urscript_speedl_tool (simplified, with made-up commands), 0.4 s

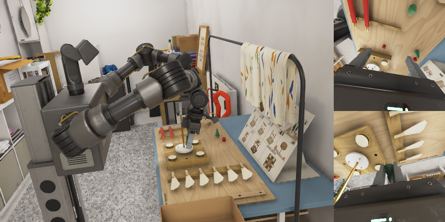R 35 523 1077, -27 96 2, 2 2 -100, 23. L 74 516 1437, -8 96 -28, 99 10 7, 96. Base. Camera 1407, -3 32 95, 99 11 0

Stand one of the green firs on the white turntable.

right: speedl(in_tool([-0.006, -0.203, 0.050, 0.43, -0.28, 1.27]), a=5)
right: rq_move(226)
left: speedl(in_tool([0.180, 0.063, -0.034, -0.26, 0.48, -0.44]), a=5)
left: rq_move(32)
set_base([0.000, 0.000, 0.000])
